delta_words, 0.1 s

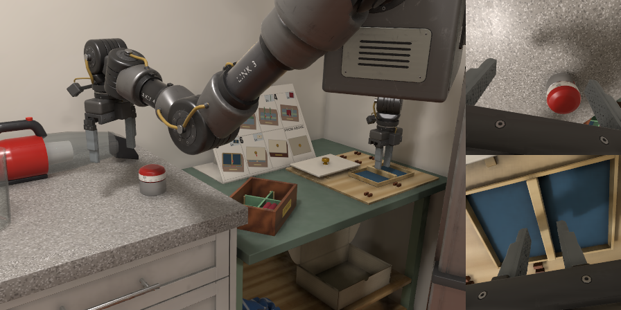R 496 508 1455, 0 100 0, 83 0 56, 34. L -267 320 1003, 0 100 0, 46 0 89, 110. Base. Camera 1339, 0 31 95, 100 -1 0

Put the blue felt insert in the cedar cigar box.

R down 3 L right 0 B500500500
